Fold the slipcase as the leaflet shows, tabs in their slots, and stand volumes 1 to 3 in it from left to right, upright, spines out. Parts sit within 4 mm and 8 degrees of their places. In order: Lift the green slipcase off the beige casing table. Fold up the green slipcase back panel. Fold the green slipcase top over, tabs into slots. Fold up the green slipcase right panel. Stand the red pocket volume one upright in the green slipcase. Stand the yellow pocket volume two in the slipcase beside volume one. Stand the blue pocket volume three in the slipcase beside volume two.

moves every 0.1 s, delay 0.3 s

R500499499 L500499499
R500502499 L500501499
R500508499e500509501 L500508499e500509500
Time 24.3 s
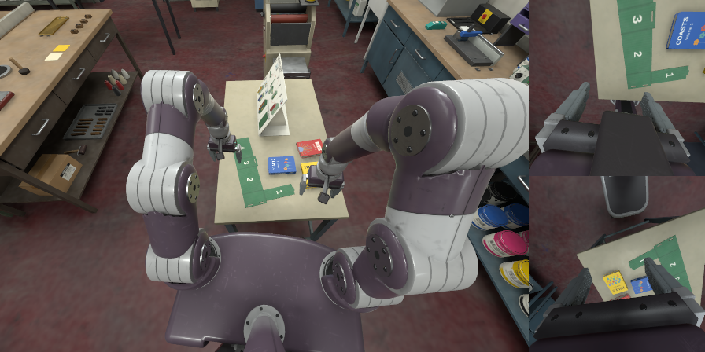C559 R546654324500600501401500511094e549538286 L464672371500600499599500489094e461560326

R500515499e500517499 L500516499e500517500
R500521499e500522501 L500521499e500522501
R500524499e500523504 L500523499e500523502
R500523499e500522503 L500523499e500523501
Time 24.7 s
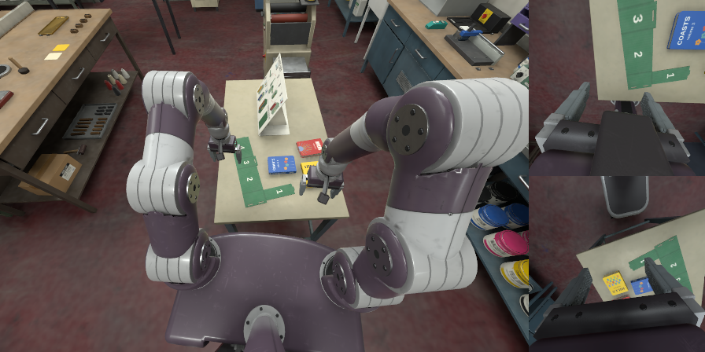C559 R546654324500600501401500511094e549537286 L464672371500600499599500489094e461559327

R500521499e500521501 L500521499e500522500
R500520499e500521501 L500520499e500521500
R500520498e500521500 L500519499e500520500
R500519499e500520499 L500518499e500520500
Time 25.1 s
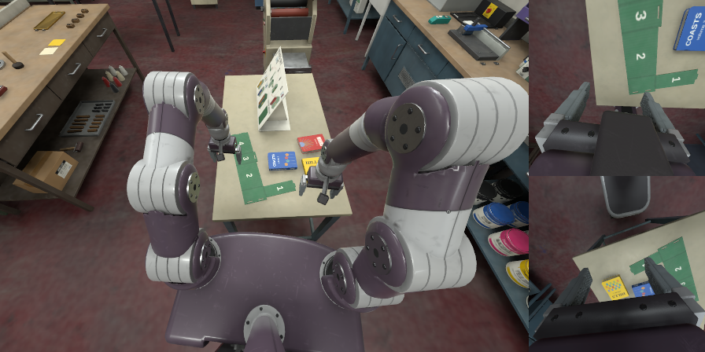C559 R546655324500600501401500511094e549537287 L464673371500600499599500489094e461560327

R500514499e501518496 L500514499e500518498
R500507499e501511495 L500507499e500511497
hold
hold
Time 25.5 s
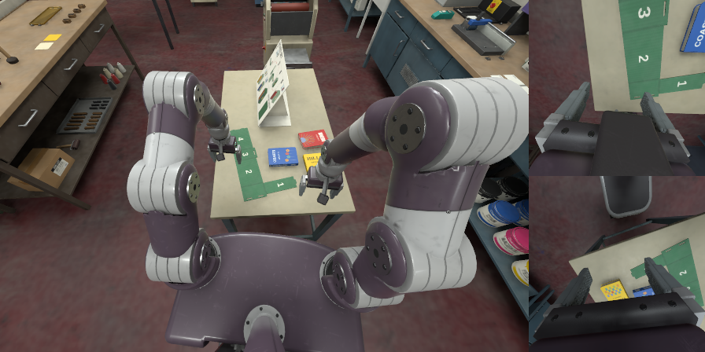C559 R545655324500600501401500511094e549538287 L464673371500600499599500489094e461560327

hold
hold
R508496507507500500460 L508501497500506500484
R516492516516500500460 L516502495500512500500
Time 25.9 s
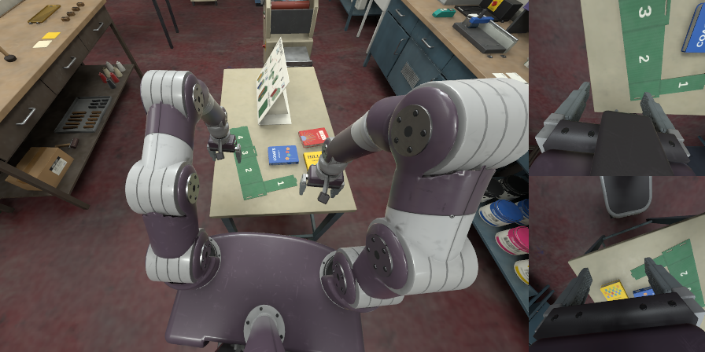C559 R545653324500600501401500511094e549538286 L464671371500600499599500489094e460560326

R525487525524500499460 L525503492500518500500
R532483532530500497485 L532505490500524500500
R535481535533501494500 L537506489501528500500
R536480534533500491500 L539507489501530500500
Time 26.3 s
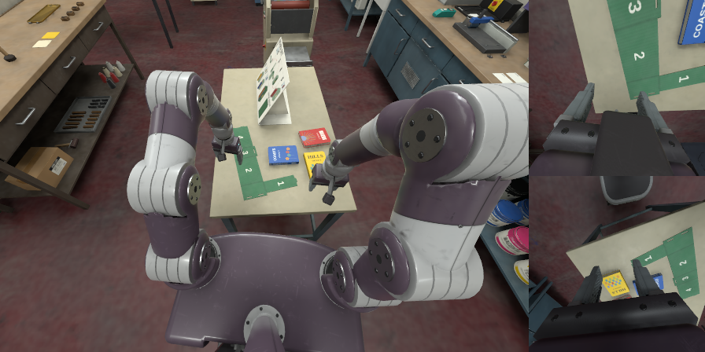C559 R550651329500599517401498511046e551537282 L468673369500600499597500477078e463560326

R534483527531497490500 L540507489500531500500
R527487519530493489500 L540507489500531499500
R515495506526486488500 L540507488500530499500
R505501496523480487500 L540508488500530499500
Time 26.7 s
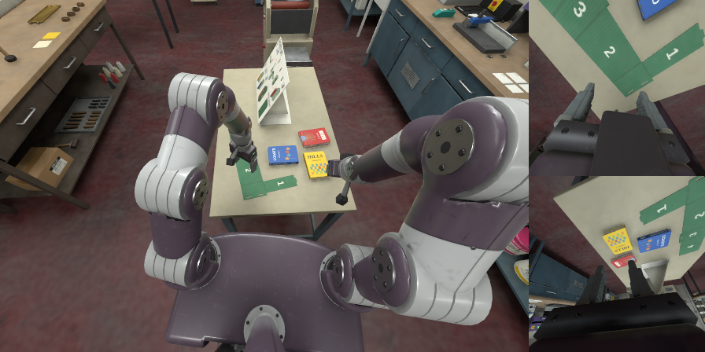C559 R565643345508580560401502510040e554536277 L484676365499600500579501438078e472561325

R500504492522477487500 L538518489500529500500
R499504491522476487500 L533530491500525500500
R498505490522476488500 L520541495500515499500
R498505489522476488500 L508546498500506499500
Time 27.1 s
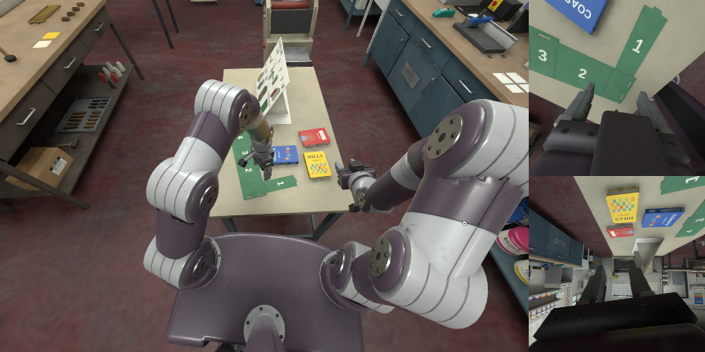C559 R571642347502552586403520490040e562543283 L502680360500600500542500409078e483564324

R498504488522477488500 L501539499
R498504486521477488500 L499527499
R498505485521476488500 L499514499
R498506485521476488500 L499505499501500499500
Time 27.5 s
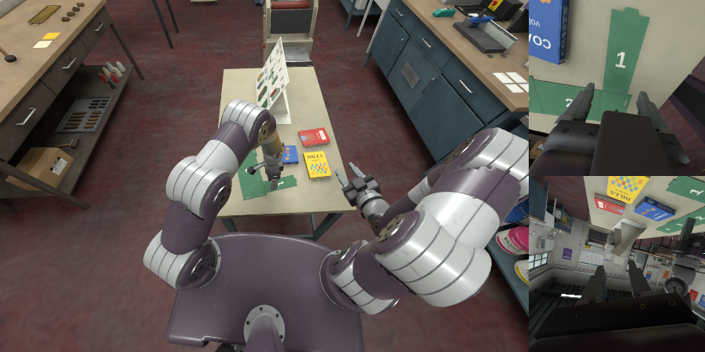C559 R570645343480528594414542469040e582560288 L509696358499600500524500403078e491578328

R498507485521477487500 L499501499
R499508485521477487500
R499508485520477488500
R499508484520477488500
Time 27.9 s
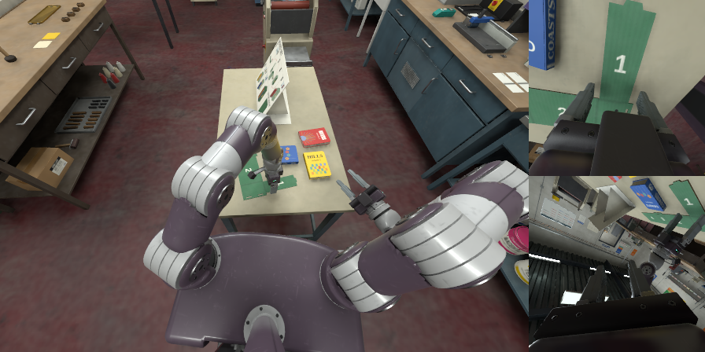C559 R570648337447504585441570460040e598576286 L509703358500600500524500403078e492584330

R499509483520477487500
R499509483520477487500
R500509484520477487500
R501510484520477487500
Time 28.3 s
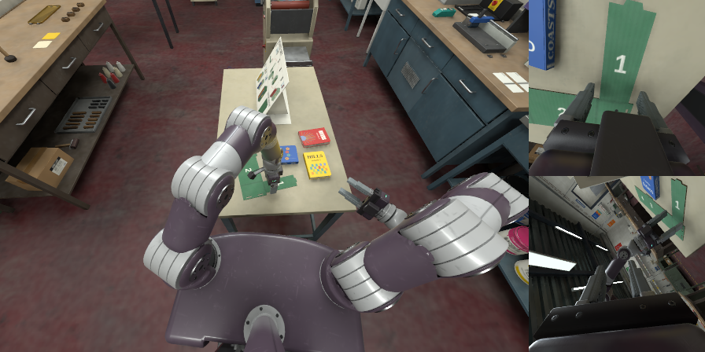C559 R570652330420493560470590470040e604587287 L509704358500600500524500403078e492584330

R500508487516482490500
R500505491511487493500
R499502495506493496500
R498500498
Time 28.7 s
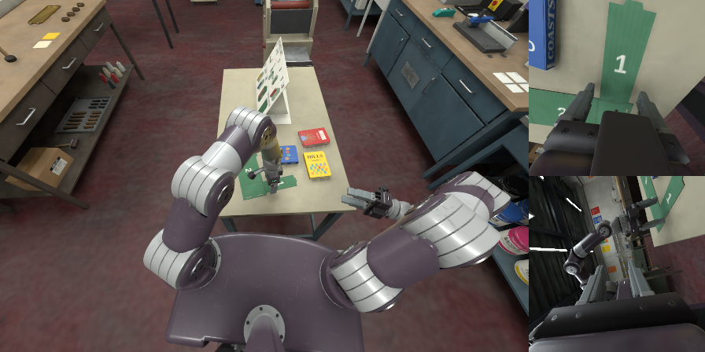C559 R571656324405496532493599490040e606594292 L509704358500600500524500403078e492584330

hold
R499499499
hold
hold
L498499499
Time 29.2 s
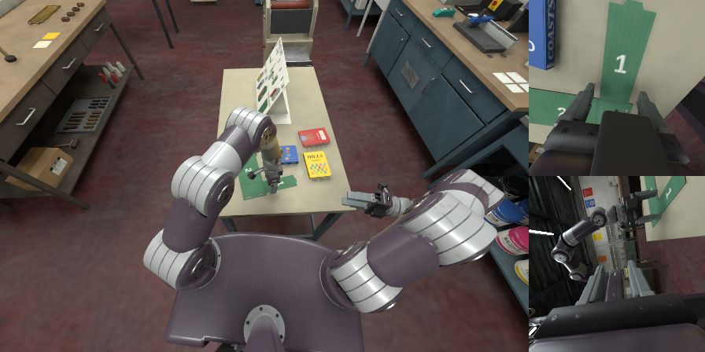C559 R571658321402500520500600500040e605595294 L509704358500600500524500403078e492584330

R498498499
hold
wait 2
L498500499
L497502499
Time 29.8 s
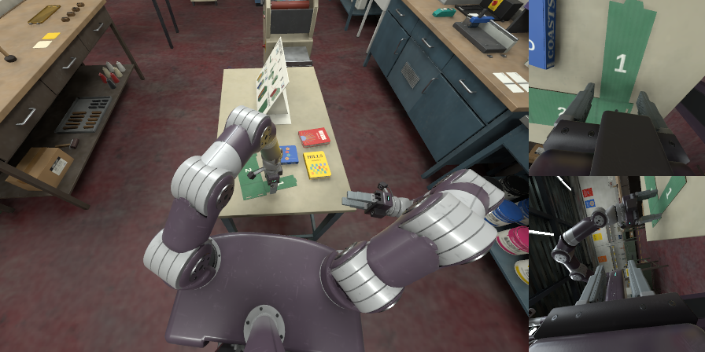C559 R571657321402500520500600500040e605595294 L509703358500600500524500403078e492584330

L497504498
L498505498
L499505499
L499505499
L499504499
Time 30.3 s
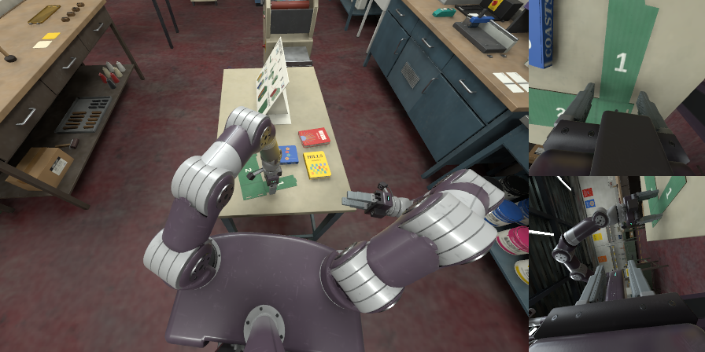C559 R571657321402500520500600500040e605595294 L508705358500600500524500403078e492585330

L499504499
L499505499
L499505499
L499499499
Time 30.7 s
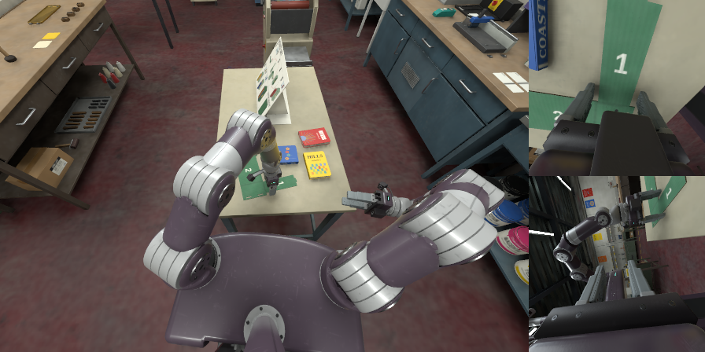C559 R571657321402500520500600500040e605595294 L508707358500600500524500403078e492587331

hold
hold
hold
hold
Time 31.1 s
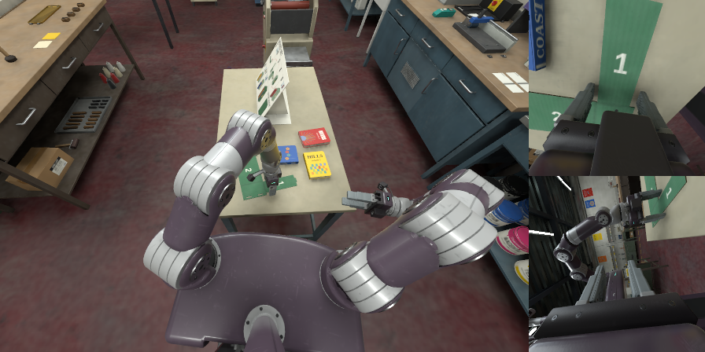C559 R571657321402500520499600500040e605595294 L508708358500600500524500403078e492587331

hold
L499499500500500500460
L499500501500500500460
L499500500500500500460
